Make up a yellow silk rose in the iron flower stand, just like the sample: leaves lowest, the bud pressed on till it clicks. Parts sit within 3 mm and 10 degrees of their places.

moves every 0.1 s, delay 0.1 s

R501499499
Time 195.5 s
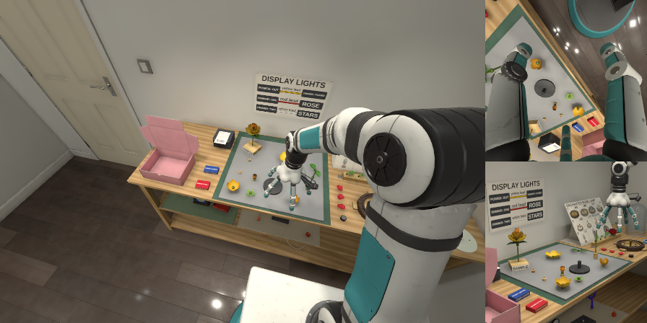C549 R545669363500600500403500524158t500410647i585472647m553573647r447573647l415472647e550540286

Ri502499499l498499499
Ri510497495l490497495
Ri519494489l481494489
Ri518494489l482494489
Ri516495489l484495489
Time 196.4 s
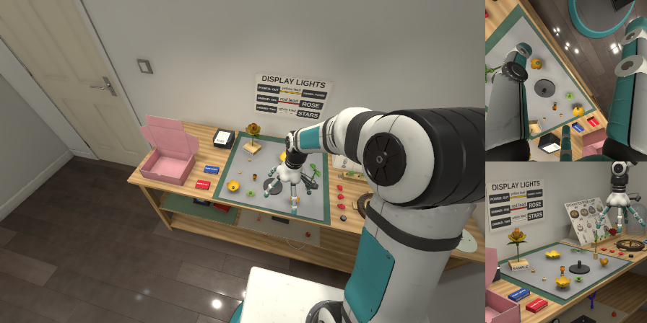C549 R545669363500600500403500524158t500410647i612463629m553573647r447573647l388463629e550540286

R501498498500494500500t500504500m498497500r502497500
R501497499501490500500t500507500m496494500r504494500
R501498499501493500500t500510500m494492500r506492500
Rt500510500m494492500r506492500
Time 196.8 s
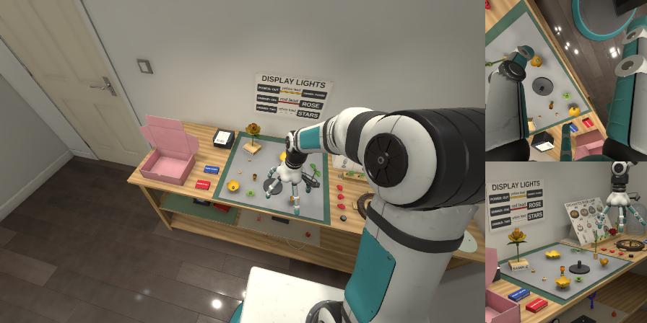C549 R545668363500600500401500514149t500417647i613463629m548567647r452567647l387463629e550540285

Rt500509500m494492500r506492500
Rt500507500m494492500r506492500
Rt500505500m494491500r506491500
Rt500505500m494491500r506491500
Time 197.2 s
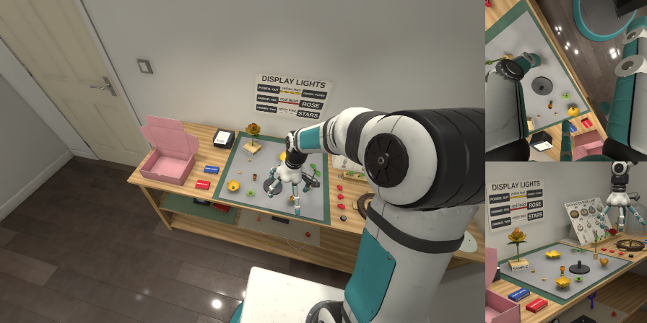C549 R545669363500600500401500514125t500428647i613463629m541556647r459556647l387463629e550540285

R501498498t500506500m494491500r506491500
R501498497t500507500m493491500r507491500
Rt500508500m493491500r507491500
Rt500508500m493491500r507491500
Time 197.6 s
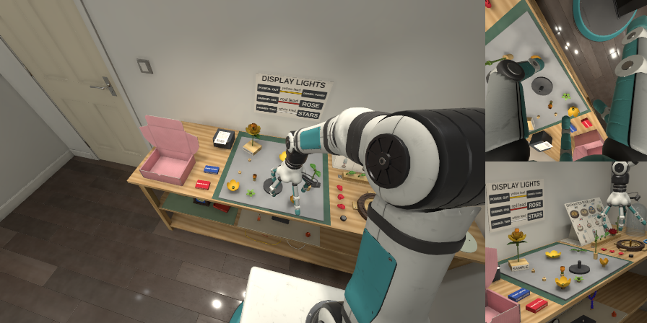C549 R545668363500600500401500514102t500436647i613463629m533546647r467546647l387463629e550540285

Rt500508500m493491500r507491500
R501499499t500508500m493491500r507491500
Rt500509500m493490500r507490500
Rt500510500m493490500r507490500
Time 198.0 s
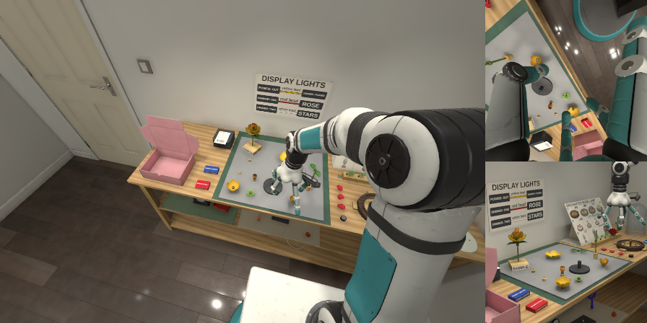C549 R545668363500600500401500514077t500446647i613463629m525535647r475535647l387463629e550540285

Rt500510500m493490500r507490500 B501501500
Rt500511500m493491500r507491500 B507504500
Rt500511499m493491499r507491499 B518509500
Rt500511499m496495499r504495499 B529514501
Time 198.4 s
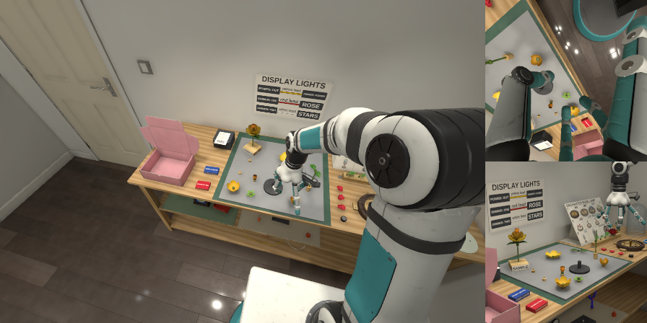C548 R545668363500600501401500514050t500460647i613463629m517524647r483524647l387463629e550540286

Rt500511500m497495500r503495500 B537519501
Rt500511500m498496500r502496500 B541521501
Rt500511500m498497500r502497500 B541522501
Rt500505498i499500501m496494498r504494498l501500501 B538520501
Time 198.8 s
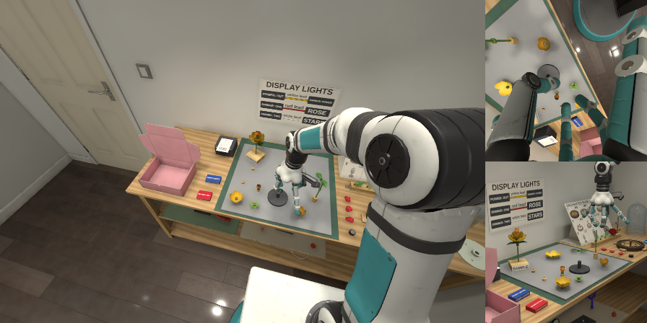C549 R545668362500600500401500514032t500474647i613463629m514519647r486519647l387463629e550540284

Rt500515492i497501503m490487492r510487492l503501503 B532516501
Rt500501500i500501500m500501500r500501500l500501500 B523511501
R502498497500500501500t500505498i499500500m498497498r502497498l501500500 B512506500
Rt500510496i497501502m495494496r504494496l503501502
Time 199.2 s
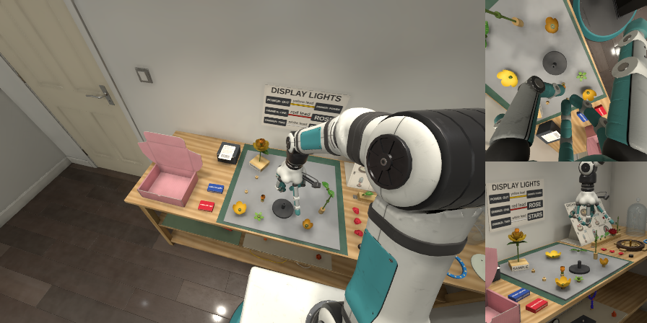C549 R545668361500600500401500514019t500481644i610464632m510514644r490514644l390464632e551539283

Rt500497503i503499497m504505503r496505503l497499497
Ri502499498m505507504r495507504l498499498
hold
Ri503499498l497499498
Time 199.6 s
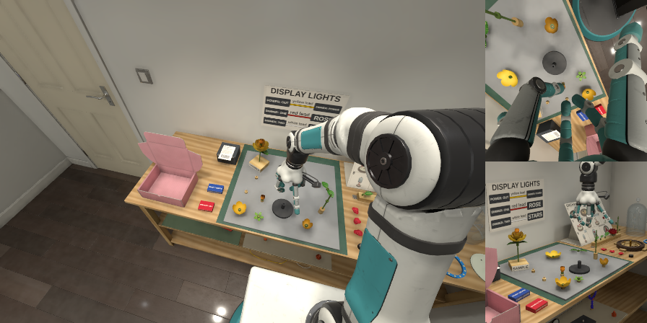C549 R545668363500600500401500514026t500479646i607465634m512517646r488517646l393465634e551540285

hold
Ri504499497l496499497
Ri504499496l496499496
hold
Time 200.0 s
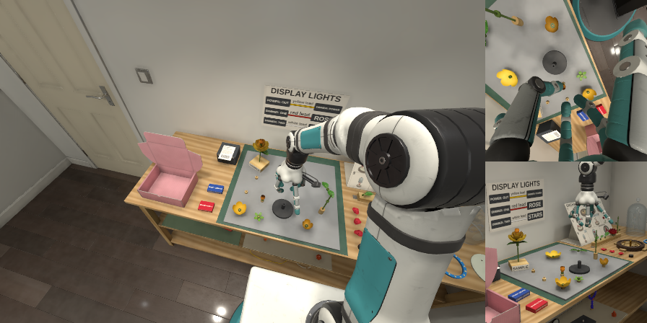C549 R545668363500600500401500514028t500478647i611464631m513518646r487518646l389464631e551540285

Ri502499498l498499498
R504498499500503500500i504499496l496499496
R509496500500508500500i504499496l496499496
R515496500500513500500i502499498l498499498
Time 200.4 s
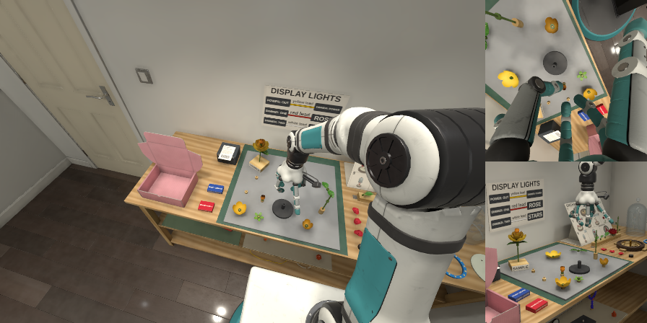C549 R547668363500600500402500519028t500478647i612464630m513518647r487518646l388464630e551540285

R519498500500516500500i502499498l498499498
R520499500500518500500
R520500501500519500500i501500499l499500499
R520501501500518500500
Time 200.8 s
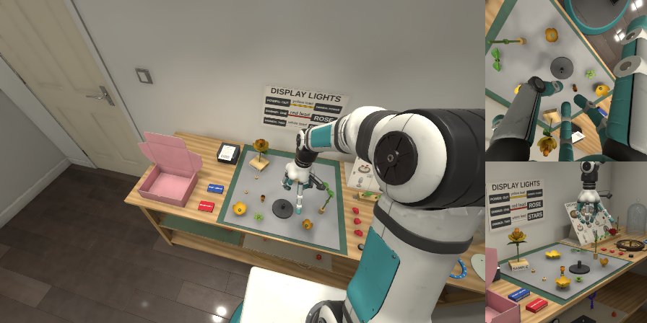C549 R555668364500600500411500545028t500478647i613463629m513518647r487518646l387463629e554540285

R521501501500518500500
R521501500501518500500
R520501500501518500500
R520501500500519500500
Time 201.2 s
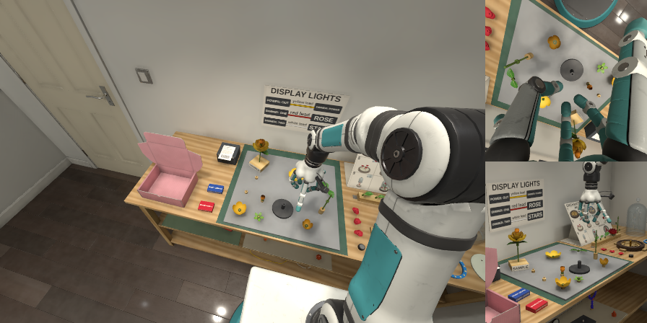C549 R564668364499600501427499568028t500478647i611464631m513518647r487518646l388464630e557540286

R520502501500519499500
R520502501500518499500
R520502501500518500500
R521502500500518500500
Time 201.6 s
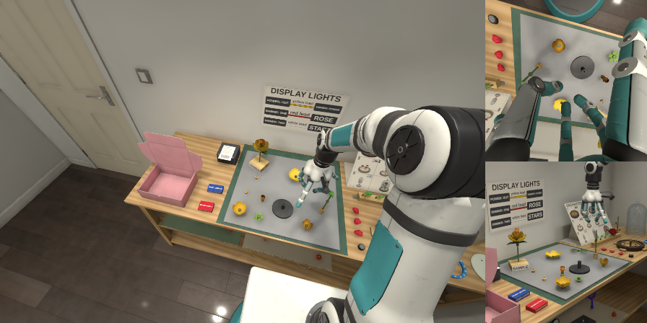C549 R572670365500600500449500586028t500478647i611464631m513518647r487518646l388464630e560541288

R521503500500518500500
R520503501500518500500
R520503501500518500500
R520504500500518500500
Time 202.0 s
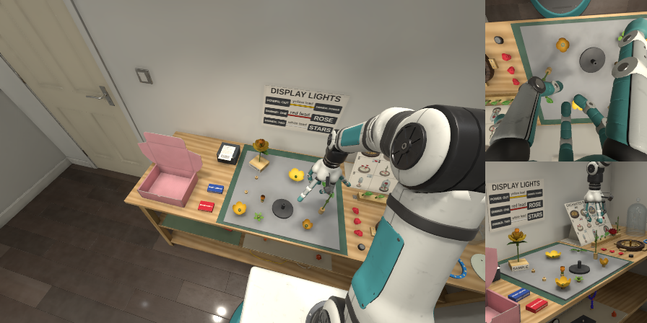C549 R581671366500600500475500597028t500478647i611464631m513518647r487518646l388464630e563543290

R520504500500518500500
R520505501501518499500
R520506501501519499500
R520507501500519500500
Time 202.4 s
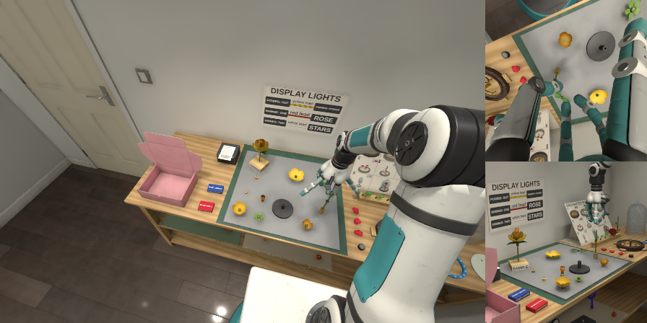C549 R590674367500600500504499600028t500478647i611464631m513518647r487518646l388464630e567545292

R520509501500518500500
R519514500500517500500
R517517500500515500500
R512516499500510500500
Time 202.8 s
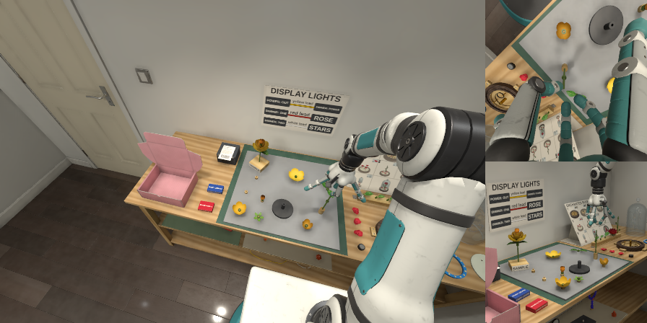C549 R598680368500600500530500595028t500478647i611464631m513518647r487518646l388464630e571549297

R506513499501505500500
R502507500
R500503499
hold
